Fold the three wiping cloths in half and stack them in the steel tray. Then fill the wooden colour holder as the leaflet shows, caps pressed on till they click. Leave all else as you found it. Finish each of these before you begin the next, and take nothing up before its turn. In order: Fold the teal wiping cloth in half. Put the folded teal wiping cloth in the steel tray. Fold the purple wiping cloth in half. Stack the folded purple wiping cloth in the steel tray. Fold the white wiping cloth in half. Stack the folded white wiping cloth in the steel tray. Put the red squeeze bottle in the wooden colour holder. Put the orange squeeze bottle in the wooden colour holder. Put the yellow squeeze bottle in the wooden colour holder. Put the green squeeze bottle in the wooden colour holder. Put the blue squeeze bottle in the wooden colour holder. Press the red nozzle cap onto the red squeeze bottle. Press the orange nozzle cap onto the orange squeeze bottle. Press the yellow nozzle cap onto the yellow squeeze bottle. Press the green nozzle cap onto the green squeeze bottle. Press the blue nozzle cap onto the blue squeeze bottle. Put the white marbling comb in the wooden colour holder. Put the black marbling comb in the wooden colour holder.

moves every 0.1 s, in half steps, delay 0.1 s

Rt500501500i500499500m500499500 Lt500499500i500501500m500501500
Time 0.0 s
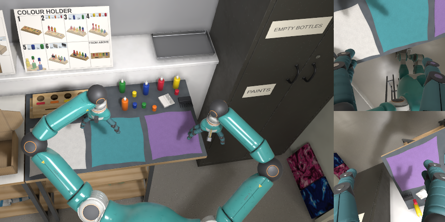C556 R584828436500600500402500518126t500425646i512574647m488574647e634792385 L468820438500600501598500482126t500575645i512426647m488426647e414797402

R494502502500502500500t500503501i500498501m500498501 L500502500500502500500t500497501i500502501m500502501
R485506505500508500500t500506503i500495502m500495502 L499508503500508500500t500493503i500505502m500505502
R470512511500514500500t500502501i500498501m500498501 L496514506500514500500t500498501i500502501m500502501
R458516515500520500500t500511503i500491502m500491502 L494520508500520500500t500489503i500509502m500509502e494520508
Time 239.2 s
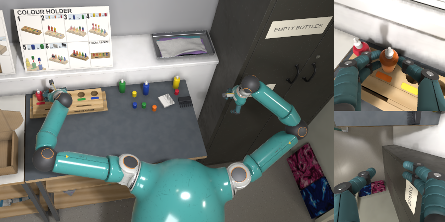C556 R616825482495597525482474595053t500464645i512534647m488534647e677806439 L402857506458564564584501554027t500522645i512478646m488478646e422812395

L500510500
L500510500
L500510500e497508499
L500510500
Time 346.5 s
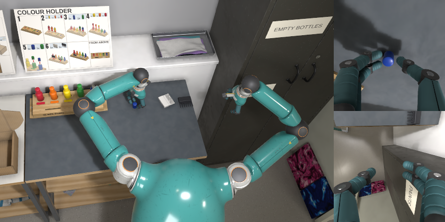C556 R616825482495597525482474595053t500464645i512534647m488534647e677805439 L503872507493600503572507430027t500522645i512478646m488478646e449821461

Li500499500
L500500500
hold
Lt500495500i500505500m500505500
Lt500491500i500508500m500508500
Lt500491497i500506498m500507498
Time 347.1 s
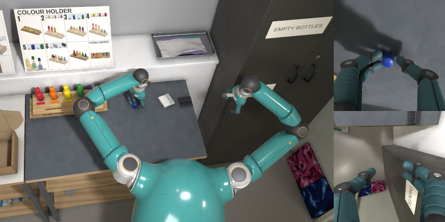C556 R616825482495597525482474595053t500464645i512534647m488534647e677805439 L503873507493600503572507430023t500521646i512480647m488480647e449821461

Lt500497500i500503500m500503500
Li500504501m500501500
Lt500501501i500503501
Lt500498499i500502500m500502499
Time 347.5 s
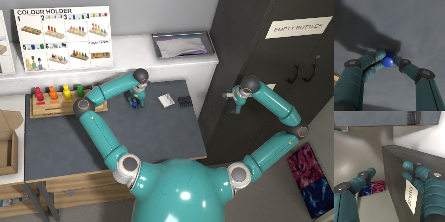C556 R616825482495597525482474595053t500464645i512534647m488534647e677805439 L503873507493600503572507430016t500517646i512485647m488483647e449821461

Lt500486494i500508496m500511496
Lt500478489i500514493m500517493
Lt500480491
Lt500481491i500514494m500517493
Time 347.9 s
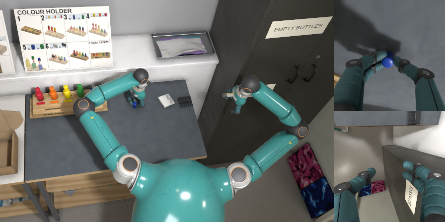C556 R616825482495597525482474595053t500464645i512534647m488534647e677805439 L503873507493600503572507431011t500514644i512488646m488484646e449821461

Lt500480491i500514494m500518493
Lt500479490i500515493m500519492
hold
Lt500479489i500516493
L500498500t500478489m500520492
L500486500
L500470500t500477488i500517492m500521491
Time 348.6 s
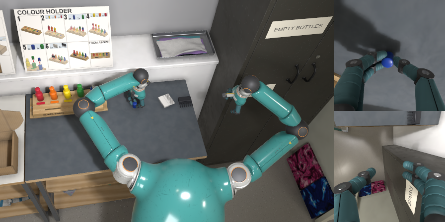C556 R616825482495597525482474595053t500464645i512534647m488534647e677805439 L503873507493600503572507430010t500514644i512488646m488485646e449821461

L498452501
L494440500
L472440499
L449448499499498503500t500476487i500518492m500522490e481478477
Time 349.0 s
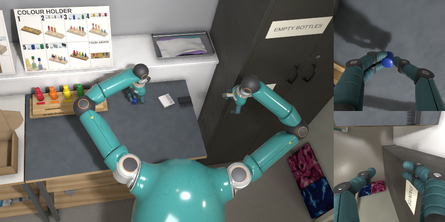C556 R616825482495597525482474595053t500464645i512534647m488534647e677805439 L502863507493600503572507431010t500514644i512488646m488485646e450818460

L429456502499496503500t500475487e472480468
L420464501500496500500m500523490
L413468501501494502500t500475486i500519491
L414468503499494503500
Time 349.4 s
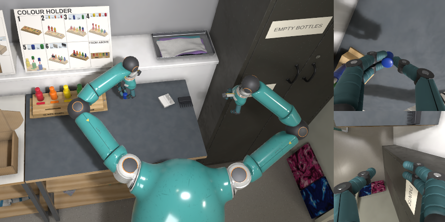C556 R616825482495597525482474595053t500464645i512534647m488534647e677805439 L488853507492600502573507432010t500513644i512488646m488485646e444814454

L415468504499494503500
L413472507501494502500
L413476511501494504500
L414480515499492504500
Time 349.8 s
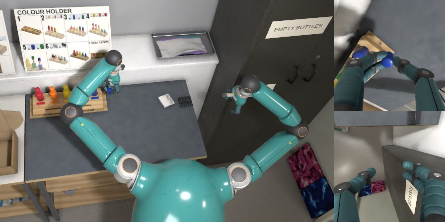C556 R616825482495597525482474595053t500464645i512534647m488534647e677805439 L469846507491600502576508436010t500513644i512488646m488485646e439813447

L427490521
L438500528501496502500e502496499
L454506525
L469504519
